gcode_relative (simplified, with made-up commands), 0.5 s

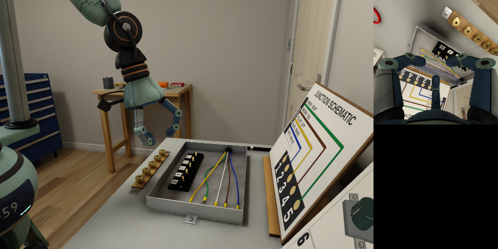R 411 140 133, 27 -2 -96, 0 100 -2, 44, tips 0 -30 133, 26 15 132, -26 15 132. Base. Camera 622 -348 343, -26 91 -31, 96 26 -3

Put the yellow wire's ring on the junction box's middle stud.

G91 G1 X26.0 Y21.8 Z-15.0 A11.2 B1.3 C-18.1 S44.9
